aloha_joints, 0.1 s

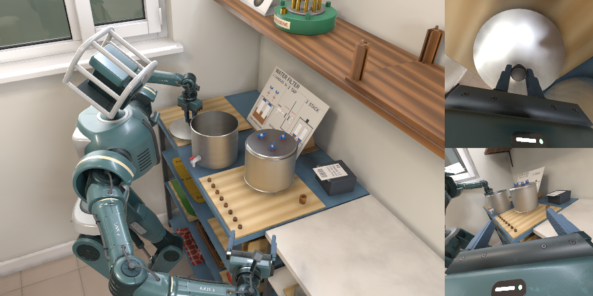R joints 69 66 -86 74 0 78 -107, 489 -279 175, 9 100 0, 100 -9 0, 109. L joints 91 122 -100 120 -96 83 58, 200 534 57, 0 2 -100, 86 -51 -1, 30. Torso joints 379. Base. Camera 447 -1115 1108, -5 81 -59, 100 6 0
[1.596, 2.122, -1.754, 2.092, -1.682, 1.441, 1.017, 0.28, 1.201, 1.154, -1.497, 1.284, -0.005, 1.358, -1.869, 0.99, 0.379, 0.000, 0.000, 0.000]

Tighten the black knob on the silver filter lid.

[1.603, 2.116, -1.784, 2.081, -1.690, 1.430, 0.473, 0.20, 1.192, 1.149, -1.499, 1.277, -0.004, 1.359, -1.881, 0.99, 0.385, 0.000, 0.000, 0.000]
